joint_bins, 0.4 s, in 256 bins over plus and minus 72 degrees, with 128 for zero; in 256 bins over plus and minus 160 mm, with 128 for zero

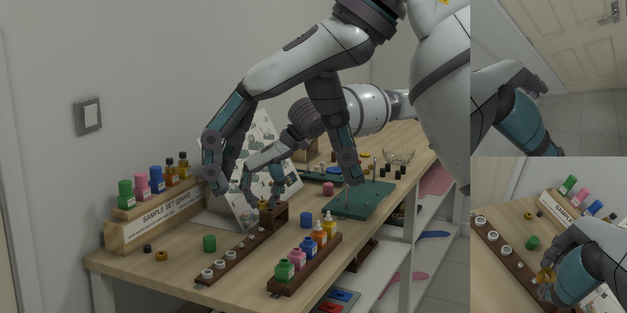R joints 102 77 -71 113 58 -67 50, 716 -442 138, 0 -1 -100, 99 -16 1, 23, tips 22 35 153, 33 79 154, 10 77 154. L joints 117 55 -35 99 70 -112 29, 698 397 518, 0 0 -100, -100 0 0, 119, tips 21 14 152, 30 -130 154, 6 -130 154. Torso joints 396. Base. Camera 731 994 733, 4 -95 -31, -100 -3 -3

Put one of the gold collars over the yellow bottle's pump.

124 141 131 127 177 147 47 16 128 128 128 128 128 128 128 128 128 128 128 128 128 128 128 128 255 128 128 128 128 128 128 128 128 128 128 128 128 128
